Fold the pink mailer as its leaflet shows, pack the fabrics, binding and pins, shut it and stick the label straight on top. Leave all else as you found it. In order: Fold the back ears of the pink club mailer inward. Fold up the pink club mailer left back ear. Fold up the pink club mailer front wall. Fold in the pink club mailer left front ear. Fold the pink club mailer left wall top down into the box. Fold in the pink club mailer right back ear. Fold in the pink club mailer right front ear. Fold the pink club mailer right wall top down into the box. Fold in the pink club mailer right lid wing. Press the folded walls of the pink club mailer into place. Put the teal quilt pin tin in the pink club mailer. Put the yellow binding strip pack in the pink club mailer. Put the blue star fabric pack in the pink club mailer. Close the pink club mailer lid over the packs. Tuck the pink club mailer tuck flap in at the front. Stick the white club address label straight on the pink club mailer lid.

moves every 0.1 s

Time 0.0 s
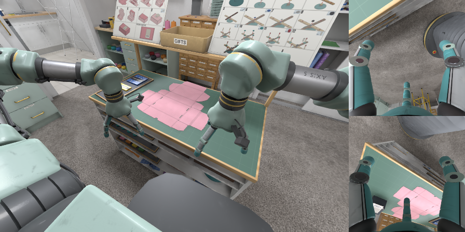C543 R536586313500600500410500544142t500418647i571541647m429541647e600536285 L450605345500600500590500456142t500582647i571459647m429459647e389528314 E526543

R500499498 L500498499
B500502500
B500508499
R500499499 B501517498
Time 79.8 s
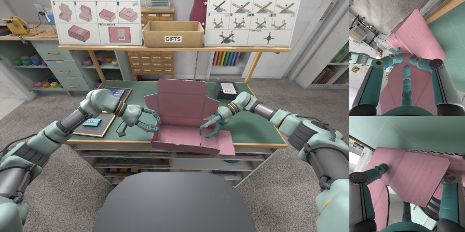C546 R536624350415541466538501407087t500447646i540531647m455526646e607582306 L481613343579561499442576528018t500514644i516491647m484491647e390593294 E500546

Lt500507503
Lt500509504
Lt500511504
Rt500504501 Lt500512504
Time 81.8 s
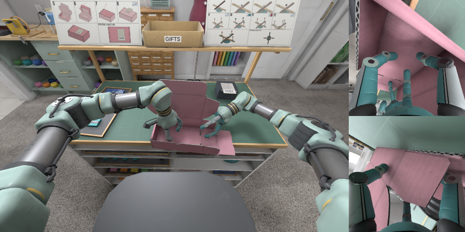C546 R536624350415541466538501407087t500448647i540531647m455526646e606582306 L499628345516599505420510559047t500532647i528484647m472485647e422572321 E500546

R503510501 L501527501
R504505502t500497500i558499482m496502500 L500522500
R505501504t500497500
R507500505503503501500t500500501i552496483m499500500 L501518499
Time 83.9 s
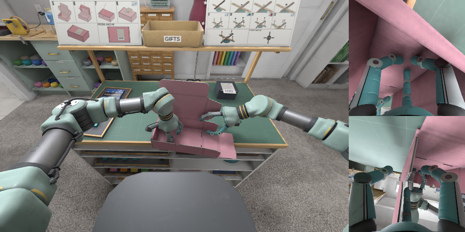C546 R541620354421559515467478408069t500457647i537521647m463522647e627574288 L499633346514599506420508560027t500518640i515492641m475485646e423575321 E500546

R499499500500501500500t500503500i497499500m502498500 Lm499499500
R501499501498507498500t500505499i494497499m507496499
R503499503495513495500t500503500i497499500m503498500
R505498504493518493500t500506499i493496499m507496499
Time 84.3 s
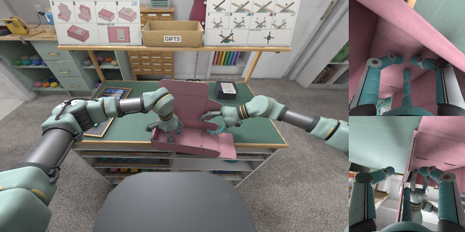C546 R542620355424562519459477412061t500461646i533519646m467519646e628573288 L499633345514599506420508560028t500518640i516491641m474485646e423575321 E500546

R506498504493519493500t500513497i485491496m515491495
R506498495496514495500t500504500i496498500m504498500
R506499486499508497500t500505500i494496499m507495499
R501500477502503498500t500497502i505503502m495501502
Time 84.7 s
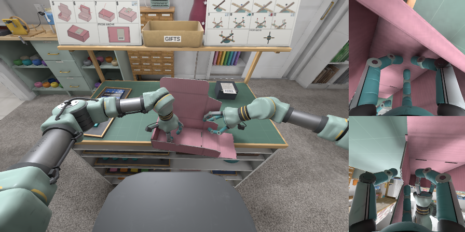C546 R545620353431567528445476420043t500469646i525514645m476515645e630568286 L499633345514599506420508560029t500518640i516491641m474485646e423575321 E500546

R495500473503500498500
R487500473504499498500
R482499475504499498500
R477499480504499498500
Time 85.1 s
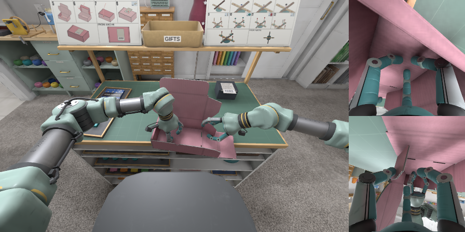C546 R541620345433567531444481419051t500465647i529517646m472516646e633568282 L499633346514599506420508560029t500518640i516491641m474485646e423575321 E500546

R473499485505499498500
R471500491505499498500t500503499
R470501496505499498500
R470501502505499498500t500504499e484506521
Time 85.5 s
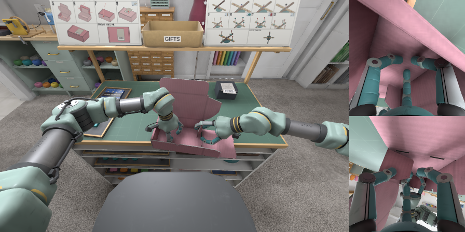C546 R532621342434567534444487418050t500466646i529517646m472516646e630570285 L499633346514599506420508560029t500518640i516491641m474485646e423575321 E500546

R472501508505499498500
R476501512504499498500
R481501514504499498500
R485501515503499498500
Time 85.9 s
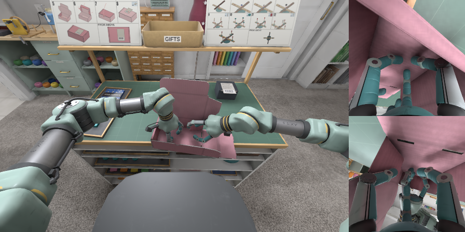C546 R525621346435567536445492417049t500469646i529517646m472516646e625572292 L499634346514599506420508560029t500518640i516491641m474485646e423575321 E500546

R489501515503499498500t500499501
R493500511
R498500505t500498501
R510498491498500501500
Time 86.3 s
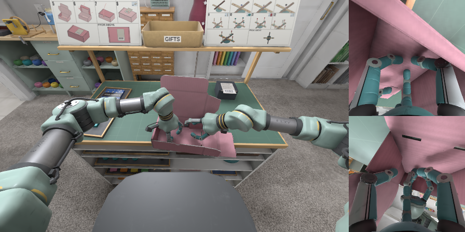C546 R523622349436567538445494416049t500469647i529517646m472516646e622572295 L499634346514599507420508560029t500518640i516491641m474485646e423575321 E500546

R524497479494501503500t500497500
R539496478491501504500
R545496487491501504500
R534496496494501503500
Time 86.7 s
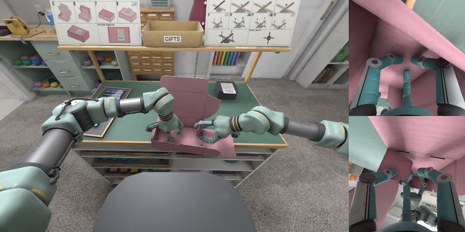C546 R533621343434567533445486418050t500466647i529517646m471516646e630569286 L499634346514599507420508560029t500519640i516491641m474485646e423575321 E500546

R518498500
Rt500501500
hold
hold
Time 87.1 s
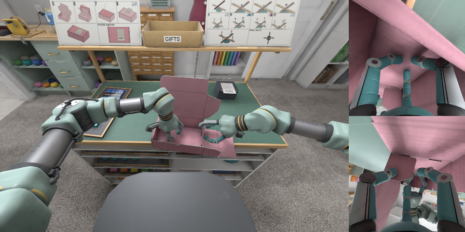C546 R538621343433567532445483418050t500467647i529517646m471516646e632568283 L499634346514599506420508560029t500519640i516491641m474485646e423575321 E500546

hold
hold
hold
R510491498503494499500t500498500i502501500m498501500 L498514497
R521482496507488497500t500496500i503502500m496502500 L498516497
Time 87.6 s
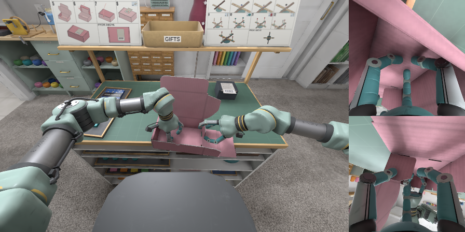C546 R538621343433567532445483418050t500467647i529517646m471516646e632568282 L499634346514599507420508560029t500519640i516491641m474485646e423575321 E500546

R531475495510483496500
R532473493511482496500t500496500i503502500m497502500
R529475489511481496500m498502500
R524478483511481496500t500496500i504502500m497502500
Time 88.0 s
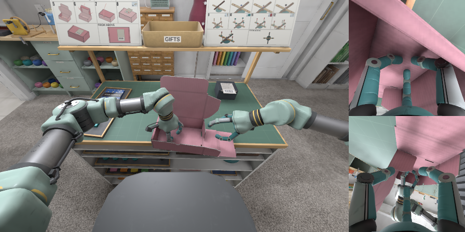C546 R549612341430567526462496408059t500462647i533519646m467519646e637563275 L499634346514599507420508560029t500518640i516491641m474485646e423575321 E500546

R512485472512481495500
R499491462512481495500t500496500i504502500m496502500
R489497455512481495500
R484500453511481495500t500496500i503502500m496502500e506496486
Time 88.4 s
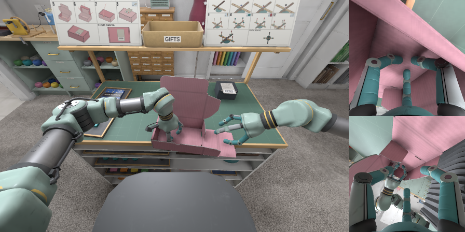C546 R551609330429567520483511402068t500458647i536521646m464521646e641561268 L499634346514599507420508560029t500518640i516491641m474485646e423575321 E500546

R481504454511481495500e504496491
R478510460510482496500i502501500
R474522476508486497500
R473531494505490498500
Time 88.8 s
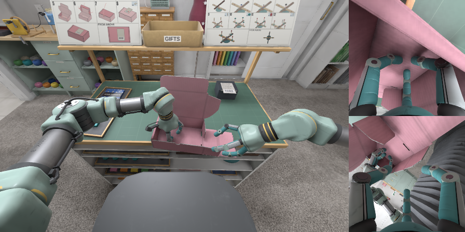C546 R544611316429569514503523403073t500455647i538522646m462522646e641560267 L499633346514599507420508560029t500518640i516491641m474485646e423575321 E500546

R482526511
R495515522
R503503529
R503498532
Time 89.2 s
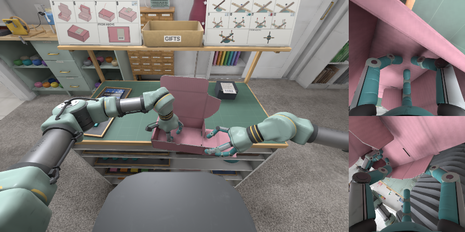C546 R541618321429569512508524403073t500455647i538523646m461522646e638564274 L499633346514599506420508560029t500518640i516490641m474485646e423575321 E500546

R497497532
R490496531
R484495527
R479494523
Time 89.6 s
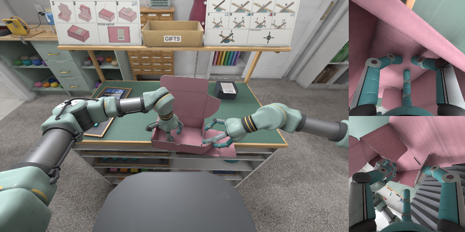C546 R539617331429569512508524403074t500455647i539524646m461522646e634565281 L499633346514599507420508560029t500518640i516491641m474485646e423575321 E500546

R474492516i501498500
R471491509i500497501
R470490502
R472491496
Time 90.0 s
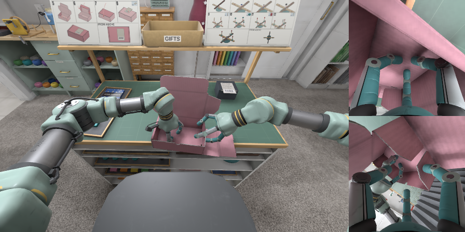C546 R530615335429569512508524403075t500455647i542522647m461522646e629565289 L499633346514599507420508560029t500518640i516490641m474485646e423575321 E500546

R475494492i497498500
R477497490i496499499e491497512
R481499489
R484500489i496501499
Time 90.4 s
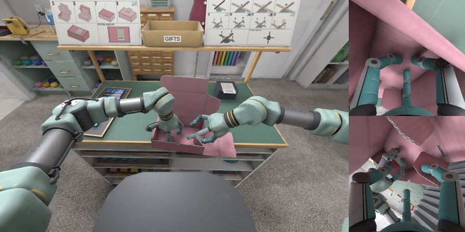C546 R523614332429569512508525403073t500455647i540521647m461522646e626564293 L499634346514599507420508560029t500518640i516490641m474485646e423575321 E500546

R488500491i496501500
R491501492
R494500495i497502500
R498500498
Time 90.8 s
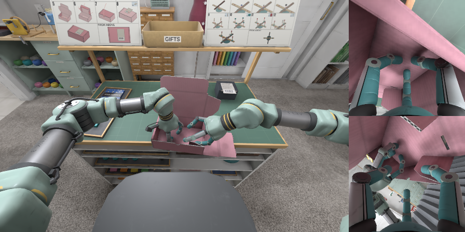C546 R520614330429569512508525403072t500455647i538521647m461522646e625565294 L499634346514599507420508560029t500518640i516490641m474485646e423575321 E500546

R507499505
R517498511i499502500
R529498510
R536499504i500501500
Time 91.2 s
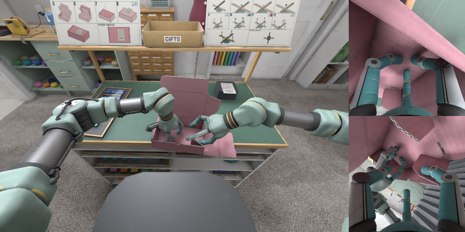C546 R524614332429569512508525403072t500455647i537523646m461522646e627564292 L499634346514599507420508560029t500518640i516490641m474485646e424575321 E500546

R537500494i501501500
R532500487i502500500
R520500488
hold
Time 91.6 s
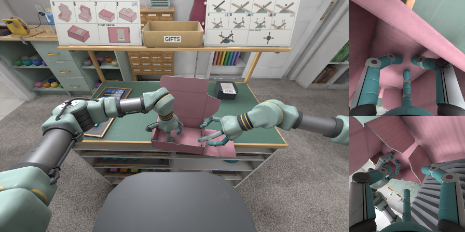C546 R534614330429569512508525403073t500455647i538523646m461522646e633563282 L499634346514599507420508560029t500518640i516491641m474485646e423575321 E500546

hold
hold
hold
R521500494501500498500
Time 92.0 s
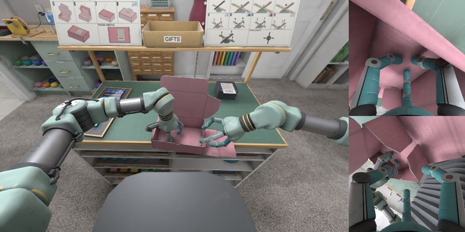C546 R536614329429569512508525403073t500455647i538523646m461522646e634563281 L499634346514599507420508560029t500518640i516490641m474485646e423575321 E500546

R542501488502500496500
R560502482502500494500
R564504480502500494500
R562512482502499494500
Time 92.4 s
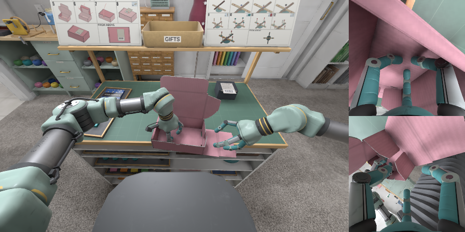C546 R549615325432572513509526404073t500455647i538523646m461522646e641561268 L499634346514599507420508560029t500518640i516491641m474485646e423575321 E500546

R556523486502499494500
R542539492502499495500
R525550498501500496500
R495541504e494511517
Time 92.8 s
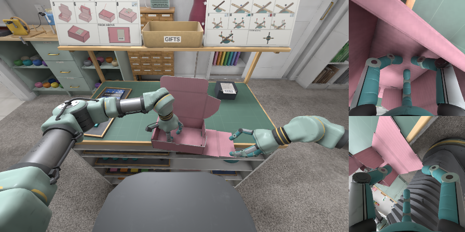C546 R568626321436576515511528405073t500455647i538523646m461522646e644561258 L499634346514599507420507560029t500518640i516491641m474485646e423575321 E500546

R470522508
R466500508
R477485506
R489472506
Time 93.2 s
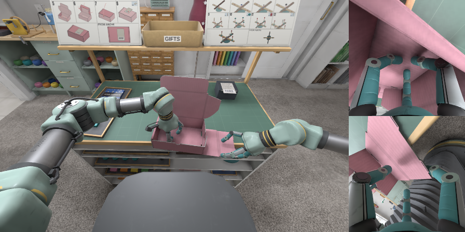C546 R560630323437576515511528405073t500455647i538523646m461522646e642563265 L499633346514599506420508560029t500518640i516490641m474485646e423575321 E500546

R492462507
R487455509i500499500
R481454510
R474455508
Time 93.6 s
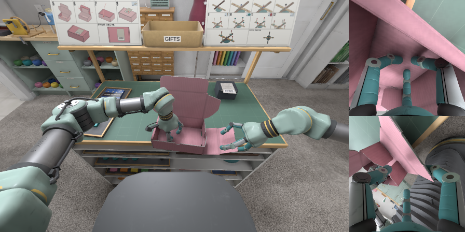C546 R556617326437576515511528405074t500455647i540524647m461522646e641559267 L499633346514599507420507560029t500518640i516491641m474485646e423575321 E500546

R468459507i499498500
R463463505
R460468506i497497500
R458474506
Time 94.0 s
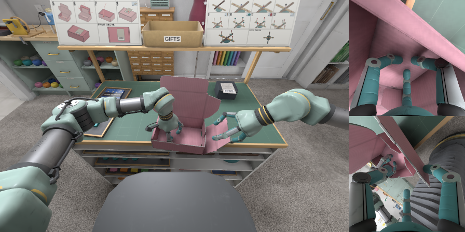C546 R546604328438577515511528405075t500455647i541523647m461522646e637556276 L499633346514599507420508560029t500518640i516491641m474485646e423575321 E500546

R459480505e481490535
R465486504i497498500
R476492503i497498500
R497499500
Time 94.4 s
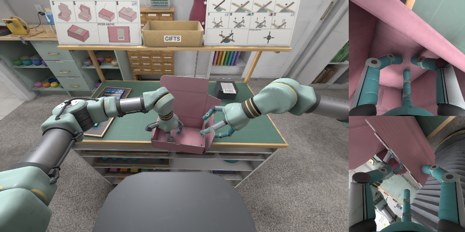C546 R535599329438577515511528405074t500455647i540522647m461522646e632553286 L499633346514599507420508560029t500518640i516490641m474485646e423575321 E500546

R518506497
R534513495
R541520494
R544532494
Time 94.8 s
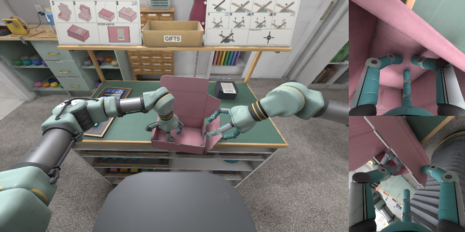C546 R542602328437576515511528405072t500455647i538521647m461522646e636555279 L499633346514599507420508560029t500518640i516491641m474485646e423575321 E500546

R543540495
R531533496i500501499
R517519498i501501500
hold
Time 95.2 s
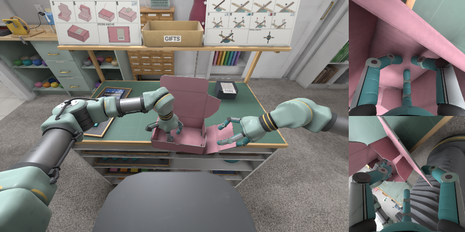C546 R553612327437576515511528405072t500455647i537521646m461522646e640559269 L499633346514599507420507560029t500518640i516491641m474485646e423575321 E500546

hold
Ri501501500
hold
R506496503496506501500t500501500i499500500
R519489509489516503500i499500500
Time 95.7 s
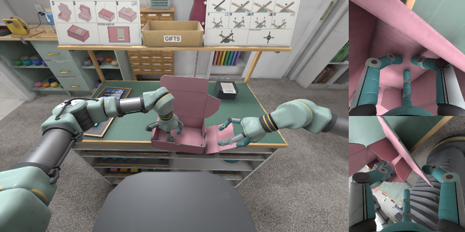C546 R554613327437576515510527404073t500455647i539522647m461522646e640559269 L499633346514599507420508560029t500518640i516490641m474485646e423575321 E500546

R532483515482525506500t500503500i497498500m503498500
R539481518478531507500t500506499i492495499m508496499
R541486518476532508500t500502500i497498500m503499500
R543495517476533508500t500499500i501500500m499501500
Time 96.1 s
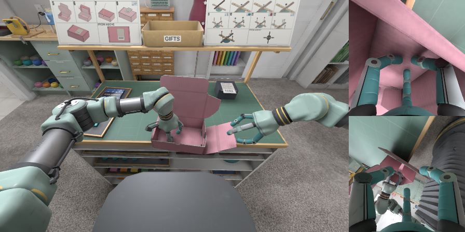C546 R566608332437576518479505402062t500460646i533519646m466520646e642557264 L499633346514599507420508560029t500518640i516491641m474485646e423575321 E500546

R542507515476533508500t500499501i503501501m498501501
R540518512476533507500i502501500
R529531507478530506500e501504496
R516545502483523505500e499506502
